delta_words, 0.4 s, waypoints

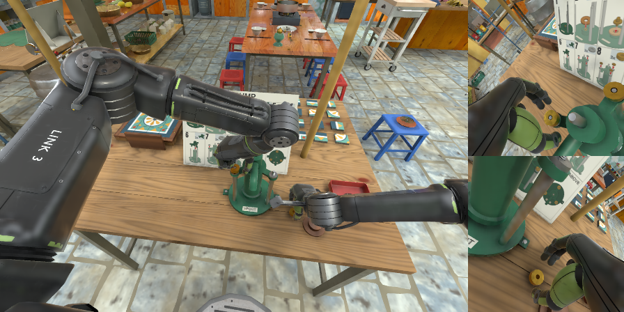R 197 590 309, 1 100 0, 13 0 99, 47, tips 15 16 124, 24 78 125, 6 77 125, -10 40 66, -21 39 60. L 3 432 355, 0 100 1, 88 0 -48, 47, tips 15 -16 125, 24 -78 125, 7 -78 125, -10 -40 66, -21 -39 60. Base. Camera 632, 0 74 67, 100 0 0

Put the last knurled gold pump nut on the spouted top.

R left 1 close 1t500499500i500500500m499500500r500500499l500501499 L left 1 down 7 tipaway 1 close 12t500495500i500507500m500507500r500500498l500500500 B500500500
